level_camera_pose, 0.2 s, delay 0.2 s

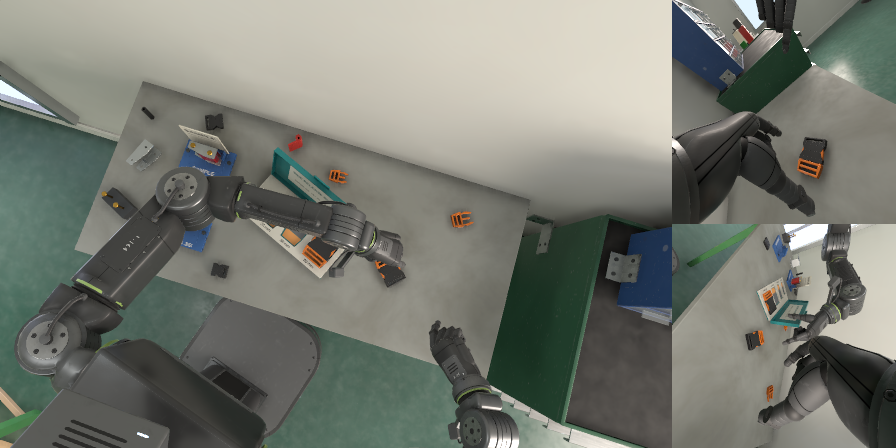R 248 889 -90, 38 83 41, -73 0 68, 44, tips 13 1 105, 12 77 105, 5 37 62, -9 34 56, -19 34 49. L 118 951 71, -2 100 -3, -97 -1 25, 61, tips 13 11 103, 13 -89 104, 5 -37 63, -9 -34 56, -18 -33 50. Base. Camera 1911, 2 99 15, 100 -2 0
R562722227538583541427500568044t500500500i500500500m500500500r500500500l500500500 L529738268498600497403499525061t500500500i500500500m500500500r500500500l500500500 B500500500

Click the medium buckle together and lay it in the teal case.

R562722228538583541427500568044m500499500l500500499 L533746266504600507418499557061m500501500r500501501
